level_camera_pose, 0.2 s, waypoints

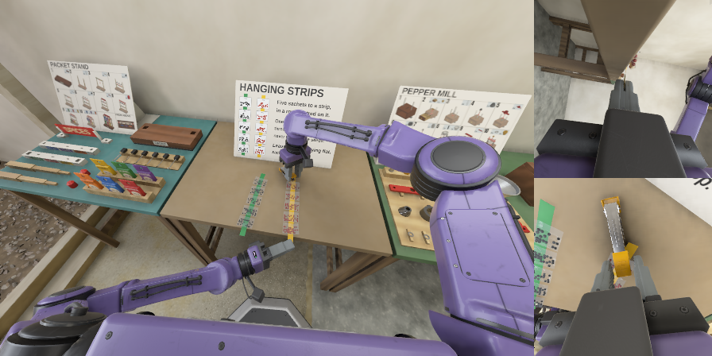R 97 503 438, 3 100 -6, 89 0 46, 32. L 67 545 191, 92 0 38, 0 -100 1, 2. Base. Camera 1306, 0 76 64, 100 0 0
R524626359503600494589500546032 L517636298592500538500400501002 B500500500

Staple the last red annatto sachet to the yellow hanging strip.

R524621360 L517636298592500538499400501000
